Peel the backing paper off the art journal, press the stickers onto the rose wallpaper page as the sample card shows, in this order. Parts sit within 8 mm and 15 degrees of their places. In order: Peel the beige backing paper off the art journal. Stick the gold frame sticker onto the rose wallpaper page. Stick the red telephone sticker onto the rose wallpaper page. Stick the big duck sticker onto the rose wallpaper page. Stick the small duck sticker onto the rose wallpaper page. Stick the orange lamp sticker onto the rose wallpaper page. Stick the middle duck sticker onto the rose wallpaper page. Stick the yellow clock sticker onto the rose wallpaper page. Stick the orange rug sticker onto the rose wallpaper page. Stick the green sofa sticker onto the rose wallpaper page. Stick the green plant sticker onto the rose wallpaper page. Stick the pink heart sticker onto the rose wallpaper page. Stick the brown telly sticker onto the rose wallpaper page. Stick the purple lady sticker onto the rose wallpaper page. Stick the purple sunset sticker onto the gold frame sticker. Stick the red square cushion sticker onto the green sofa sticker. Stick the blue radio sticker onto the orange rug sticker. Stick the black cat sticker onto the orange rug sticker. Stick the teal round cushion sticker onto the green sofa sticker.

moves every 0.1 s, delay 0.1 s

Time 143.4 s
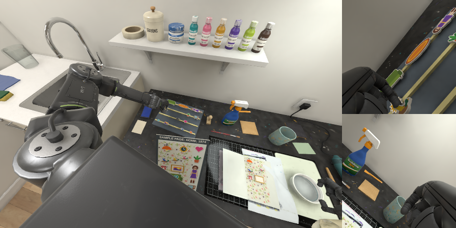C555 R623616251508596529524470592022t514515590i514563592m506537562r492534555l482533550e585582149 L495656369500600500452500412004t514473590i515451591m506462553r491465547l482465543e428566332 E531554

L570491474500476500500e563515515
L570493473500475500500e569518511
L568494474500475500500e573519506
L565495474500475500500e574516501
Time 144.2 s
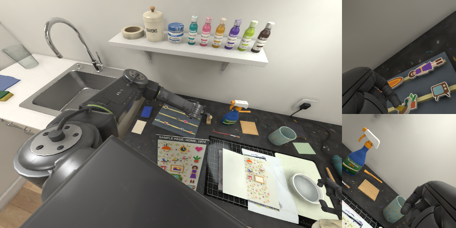C555 R623616251508596529524470592022t514515590i514563592m506537562r492534555l482533550e584582149 L533653355500600499500499400004t514473590i515451591m506462553r491464547l482465543e466573336 E531554

L521498491500490500500e534495493
L511499495
hold
hold
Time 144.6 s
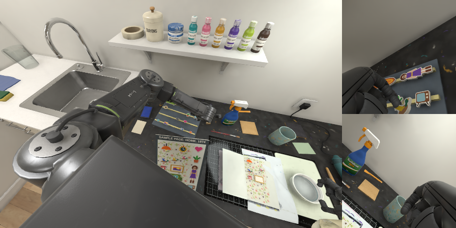C555 R623616251508595529524470592022t514515590i514563592m506537562r492534555l482533550e584583149 L542653351500600500514500401004t514473590i515451591m506462553r491464547l482465543e479572333 E531554

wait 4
L498500500
hold
hold
B500499497
B498498488
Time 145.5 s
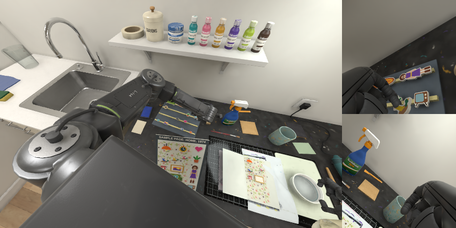C555 R623616251507595529524470592022t514515590i514563592m506537562r492534555l482533550e584582149 L542653351500600500514500401004t514473590i515451591m506462553r491464547l482465543e479572333 E531554

B496495475
B495492462
L500498498501500500500 B493490451
B492489441
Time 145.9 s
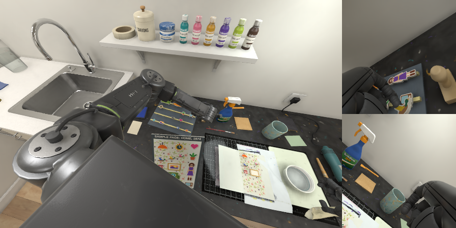C555 R623616250508596529524470592022t514515590i514563592m506537562r492534555l482533550e583582145 L543653351500600500514500401004t514473590i515451591m506462553r491464547l482465543e482572332 E531554

B491487433
B490486428
B489485425
B489485424
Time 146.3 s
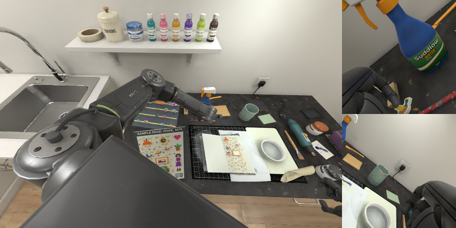C555 R623616250507596529524470592022t514515590i514563592m506537562r492534555l482533550e584582148 L542653351500600500514500401004t514473590i515451591m506462553r491464547l482465543e479572333 E531554

B489486426
B490487431
B491488438
B492490447
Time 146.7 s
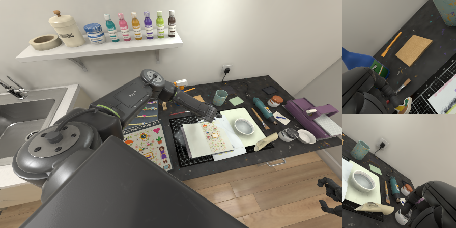C555 R623616251507595529524470592022t514515590i514563592m506537562r492534555l482533550e584583149 L542653352500600500514500401004t514473590i515451591m506462553r491464547l482465543e479572333 E531554

B494492458
B496494470
Lt502494497r500499500 B498496483
hold
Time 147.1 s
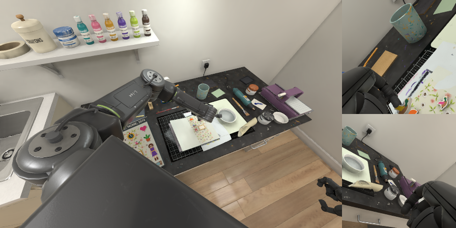C555 R623616251507595529524470592022t514515590i514563592m506537562r492534555l482533550e584583149 L542653352500600500514500401004t514474590i515451591m506462553r491464547l482465543e479572333 E531554

hold
hold
hold
hold
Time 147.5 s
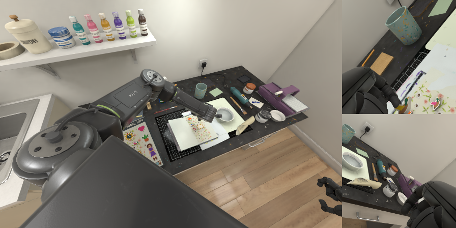C555 R623616251508596529524470592022t514515590i514563592m506537562r492534555l482533550e584582148 L542653351500600500514500401004t516473590i515451591m506462553r492464547l482465543e479572333 E531554

hold
hold
hold
L498505500
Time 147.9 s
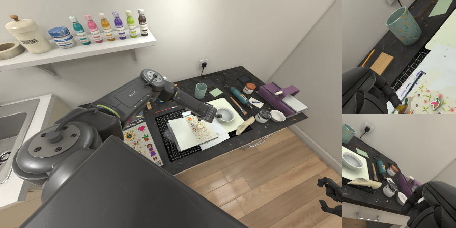C555 R623616251507595529524470592022t514515590i514563592m506537562r492534555l482533550e584582149 L542653351500600500514500401004t516473590i515451591m506462553r492464547l482465543e479572333 E531554

L498512500e507503497
L498522501e511505495
L498530502e512510492
L498534502e511516490
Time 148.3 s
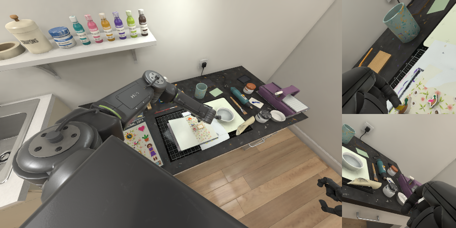C555 R623616251508595529524470592022t514515590i514563592m506537562r492534555l482533550e584582149 L542657352500600500514500401004t516473590i515451591m506462553r492464547l482465543e481573332 E531554

L498534501
L498530501
L498524500
L498518500
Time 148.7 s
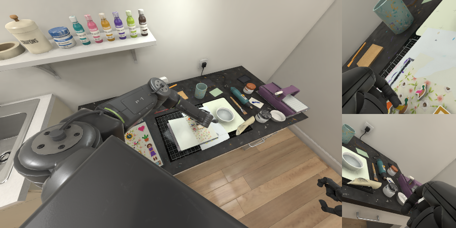C555 R623616251508595529524470592022t514515590i514563592m506537562r492534555l482533550e584582149 L542669352500600500514500401004t516473590i515451591m506462553r492464547l482465543e484580328 E531554

L498513500t500496498i501505498
Lt500498499i500502499
Lt500501500i500499500
L499501500t500501500
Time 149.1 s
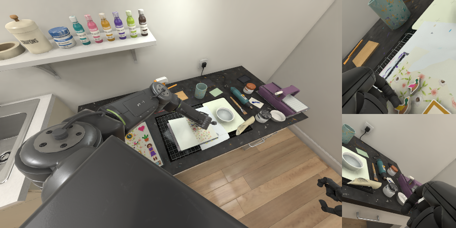C555 R623616251507595529524470592022t514515590i514563592m506537562r492534555l482533550e584582149 L542672352500600500514500401005t516474590i515450592m506462553r492464547l482465543e485582327 E531554

Lt500502500i500498500
Lt500503500i500498499
Lt500505500i500497499
Lt500505501
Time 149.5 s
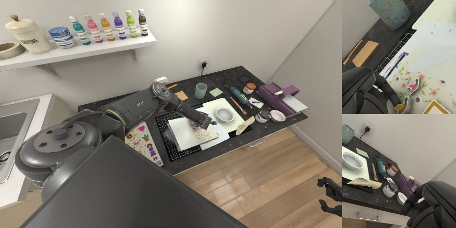C555 R623616251508595529524470592022t514515590i514563592m506537562r492534555l482533550e584582149 L542672353500600500514500401007t515475589i515448591m506462553r492464547l482465543e485582327 E531554

Lt500505501
Lt500504502
L499500499t500504502
L499497499
L498494499t499502502i500502501m500501510r500503509l500502507
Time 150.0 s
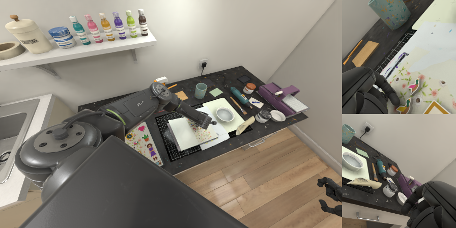C555 R623616251508595529524470592022t514515590i514563592m506537562r492534555l482533550e584582149 L542672353500600500514500401012t515478589i515446591m506462553r492464547l482465543e485582327 E531554

L498493499t499498502i500504501
L499493500t499496500i500504500
L499495499t500495500i501505500
Lt500495500i500505500
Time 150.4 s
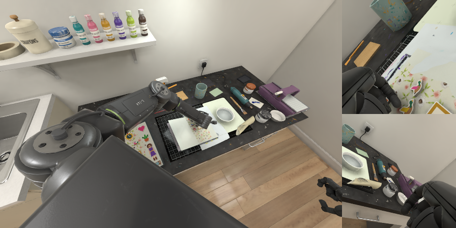C555 R623616251507595529524470592022t514515590i514563592m506537562r492534555l482533550e584582149 L542670352500600500514500401008t514477591i515449592m506464562r492467556l482467549e484581328 E531554

L499499500t500496500i500505500
L499501500t500497500i500505500
L499503500t500497499i501505499
L499505500t500496500
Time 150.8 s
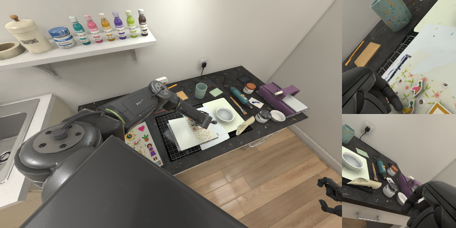C555 R623616251507595529524470592022t514515590i514563592m506537562r492534555l482533550e584582149 L542670352500600500514500401000t514472591i516456592m506463563r492467556l482467550e484581328 E531554

L499506500t500496500
L499506499t500496500
L499505499t500495500
hold
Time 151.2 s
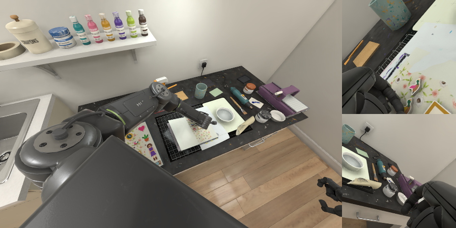C555 R623616251508595529524470592022t514515590i514563592m506537562r492534555l482533550e584583149 L542671353500600500514500401000t514469590i516458591m506463563r492467556l482467550e485582328 E531554

hold
Lt501496500
L498504501499500500500t501499499m500500499r500499499
Lt501497498i500503499m500500498r500499498l501500499
Lt501494497i501506497m500500497r500500497l501500498
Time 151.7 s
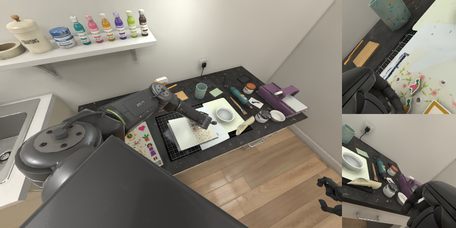C555 R623616251508595529524470592022t514515590i514563592m506537562r492534555l482533550e585583149 L542671353500600500514500401000t514467590i516458590m506463562r492466555l482467549e485582328 E531554

L498503500i501505498r500500497
L498498499m500500497l501500498
L499491499r500500498l500500498
L499479500m500500497r500500498
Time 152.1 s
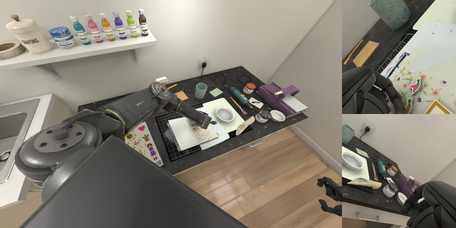C555 R623616251508595529524470592022t514515590i514563592m506537562r492534555l482533550e585582149 L542671353500600500514500401000t514466590i518458590m506463559r492466552l483467547e485582328 E531554

L497466501500501500500
L488460505500505500500t501501499i499500499m499500500r500499500
L478460511500510500500t499511501i497488501m500500503r500500502l500500501
L465469517500515500500t499517500i497479501m500500505l500500503
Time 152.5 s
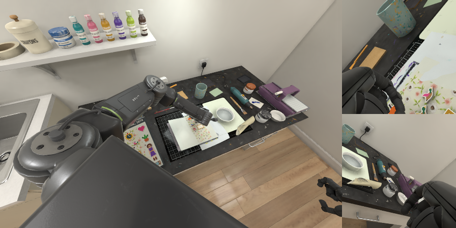C555 R623616251507595529524470592022t514515590i514563592m506537562r492534555l482533550e584582149 L540662353500600500511500401000t514467590i517458591m505463557r492466551l482467546e481577331 E531554

L455478521500520500500t499518501i497479501m500500505e446470519
L447486522500522500500i498487500r500500502
L442490521499524500500m500500501l500500501
L438494518499524500500r500500502l500500501
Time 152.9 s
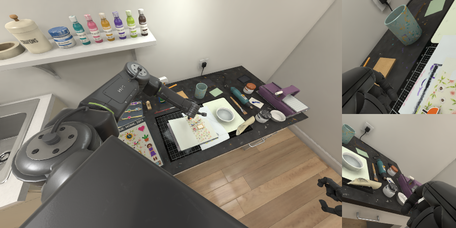C555 R623616251507595529524470592022t514515590i514563592m506537562r492534555l482533550e584582148 L527654360500600501490501400023t513485591i514436592m505463563r492466554l482467549e465568337 E531554

L434496516499524500500e424488495
L433497514500523500500e426491489
L435498512500522500500e428495483
L442499509500519500500
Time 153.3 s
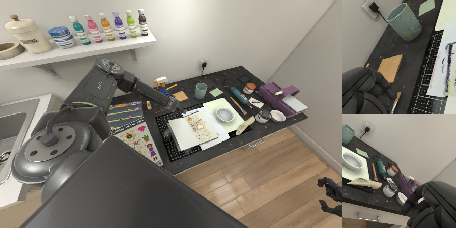C555 R623616251507595529524470592022t514515590i514563592m506537562r492534555l482533550e585583148 L507653365500600500465500406025t513486591i513435592m505463562r492466555l482467550e442563337 E531554

L451499507500515500500
L464499505500511499500
L475499503500508499500
L485500502
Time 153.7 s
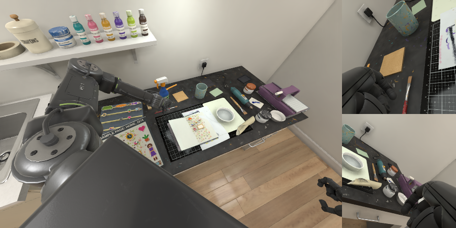C555 R623616251508595529524470592022t514515590i514563592m506537562r492534555l482533550e585582149 L492653368500600500450500414025t513486591i513435592m505463562r492466555l482467550e426561332 E531554

hold
hold
hold
hold
hold
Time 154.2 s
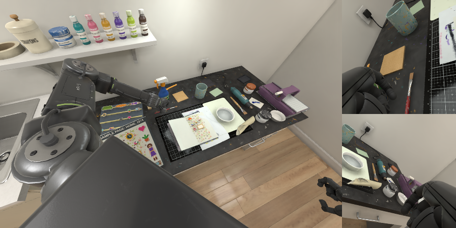C555 R623616251508596529524470592022t514515590i514563592m506537562r492534555l482533550e585582149 L490653368501600500447500415025t513486591i513435592m505463562r492466555l482467550e422561331 E531554

hold
L500499499
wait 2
B501503505
L500500499 B502511517
B503519530
B503521533
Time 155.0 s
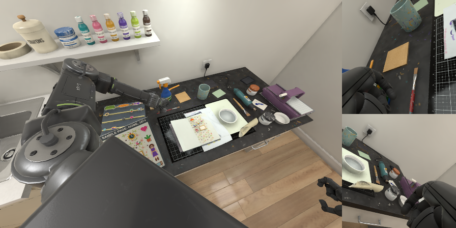C555 R622616251507595529524470592022t514515590i514563592m506537562r492534555l482533550e583582148 L489653369500600500447500415025t513486591i513435592m505463562r492466555l482467550e423561332 E531554

L496501501 B503514523
hold
B500501502
B500501502
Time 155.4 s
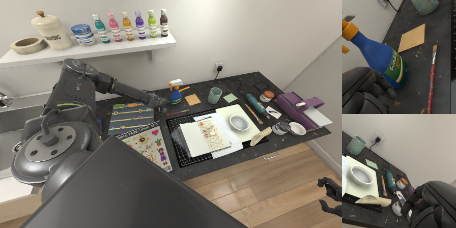C555 R624615250508596528524471592022t514515590i514563592m506537562r492534555l482533550e586582147 L491654367501600500447500415025t513486591i513435592m505463562r492466555l482467550e424561329 E532554

L500499499500500501500 B500502504
B500504505
B501505507
L498500500 B501506508
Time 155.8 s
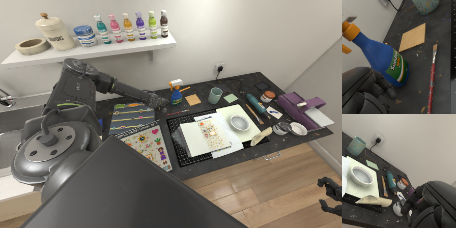C555 R623616251507595529524470592022t514515590i514563592m506537562r492534555l482533550e585582148 L490653369500600500447500415025t513486591i513435592m505463562r492466555l482467550e423561331 E531554

B501506510
B501507511
B502507512
B502508513
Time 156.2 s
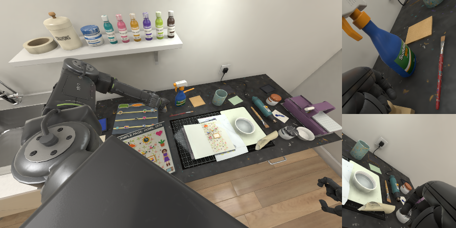C555 R623616251507595529524470592022t514515590i514563592m506537562r492534555l482533550e584582148 L490653368500600500447500415025t513486591i513435592m505463562r492466555l482467550e423560331 E531554

B502509514
B502509515
B502509515
B501510516
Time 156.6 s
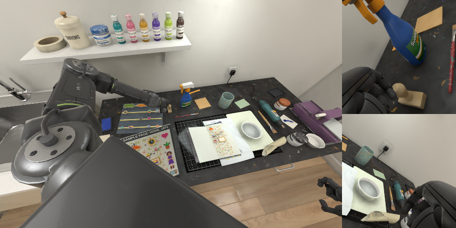C555 R623616251508596529524470592022t514515590i514563592m506537562r492534555l482533550e585582148 L490653368500600500447500415025t513486591i513435592m505463562r492466555l482467550e424560331 E531554

B501511516
B502511517
B502511517
B502511517
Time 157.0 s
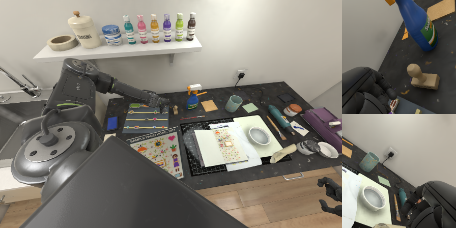C555 R623616251508596529524470592022t514515590i514563592m506537562r492534555l482533550e585582149 L490653368500600500447500415025t513486591i513435592m505463562r492466555l482467550e423560331 E531554

B502510517
B502510517
B502510516
B502510516
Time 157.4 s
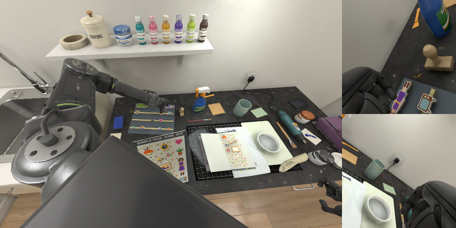C555 R623616251508596529524470592022t514515590i514563592m506537562r492534555l482533550e585582148 L490653368500600500447500415025t513486591i513435592m505463562r492466555l482467550e424560331 E531554

B502510516
B502509515
B501509513
B501508512
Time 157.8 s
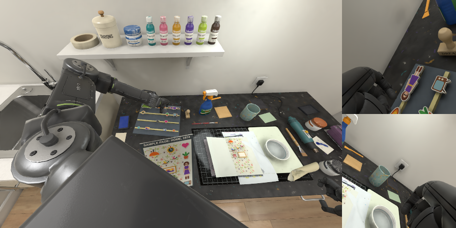C555 R623616251508596529524470592022t514515590i514563592m506537562r492534555l482533550e585582148 L490653368500600500447500415025t513486591i513435592m505463562r492466555l482467550e423560330 E531554

B501507512
B501507511
B501506510
B501505508
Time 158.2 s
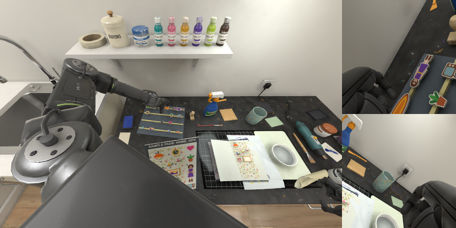C555 R623616251508596529524470592022t514515590i514563592m506537562r492534555l482533550e585582149 L490653368500600500447500415025t513486591i513435592m505463562r492466555l482467550e423560331 E531554

B501504507
B501504505
B501503504
B500502503
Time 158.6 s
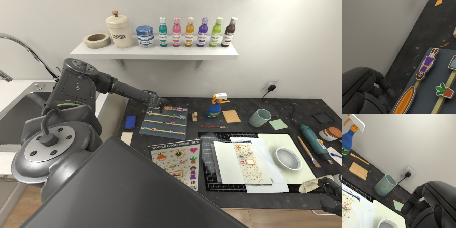C555 R623616251508596529524470592022t514515590i514563592m506537562r492534555l482533550e585582149 L490653368500600500447500415025t513486591i513435592m505463562r492466555l482467550e423560331 E531554

hold
hold
hold
hold
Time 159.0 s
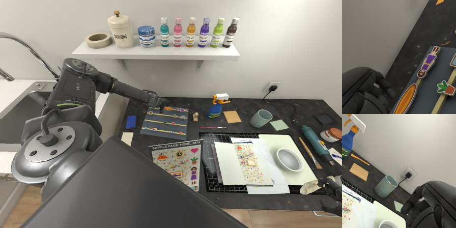C555 R623616251508595529524470592022t514515590i514563592m506537562r492534555l482533550e585582149 L490653368500600500447500415025t513486591i513435592m505463562r492466555l482467550e423560331 E531554

hold
hold
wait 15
L494499500500499500500
L488500501500498500500
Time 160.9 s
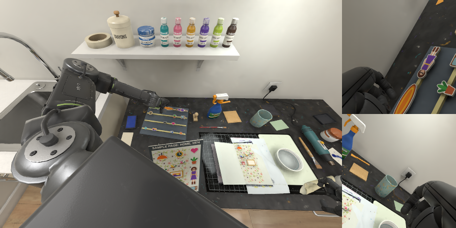C555 R623616251508596529524470592022t514515590i514563592m506537562r492534555l482533550e585582149 L490653368500600500447500415025t513486591i513435592m505463562r492466555l482467550e423560331 E531554

L476501503500496500500
L466502504500495500500
L455506507500493500500
L448509508501493500500
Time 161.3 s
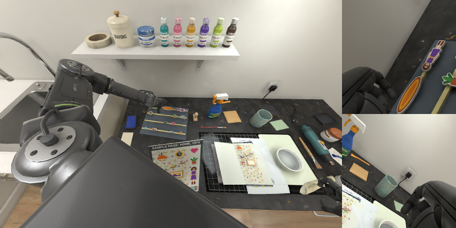C555 R623616251508596529524470592022t514515590i514563592m506537562r492534555l482533550e585582149 L484653369500600500450500413025t513486591i513435592m505463562r492466555l482467550e419560329 E531554

L449511508501494500500
L455511507500495500500
L466509505500496500500
L476506504
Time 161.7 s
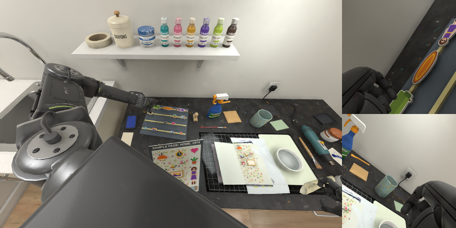C555 R623616251508595529524470592022t514515590i514563592m506537562r492534555l482533550e585582149 L469657372500600500456500410025t513486591i513435592m505463562r492466555l482467550e411561324 E531554

L486503502
hold
L497500500
hold
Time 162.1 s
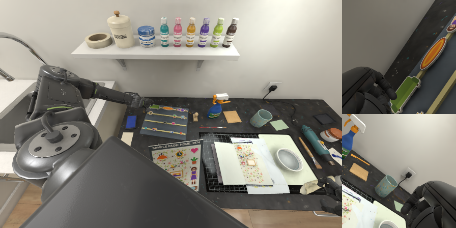C555 R623616251508596529524470592022t514515590i514563592m506537562r492534555l482533550e585582149 L463658373500600500458500409025t513486591i513435592m505463562r492466555l482467550e409561322 E531554

hold
hold
L500505499
L499512499
L499521499500499500500
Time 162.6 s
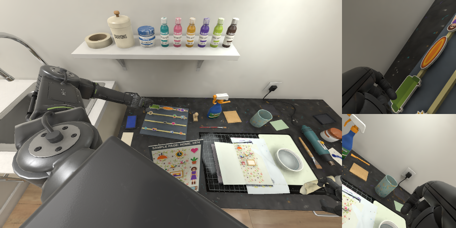C555 R623616251508596529524470592022t514515590i514563592m506537562r492534555l482533550e585582149 L463659373500600500458500409025t513486591i513435592m505463562r492466555l482467550e410562322 E531554

L499527499
L499528499
L499525499
L499519499
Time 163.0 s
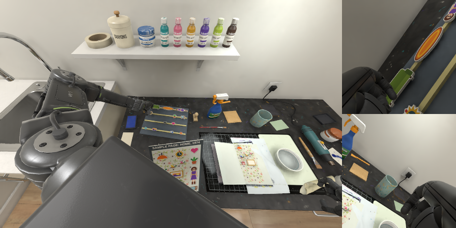C555 R623616251508596529524470592022t514515590i514563592m506537562r492534555l482533550e585582149 L462667373500600500459500409025t513486591i513435592m505463562r492466555l482467550e413567324 E531554

L499514499
L500508499
hold
L500501499
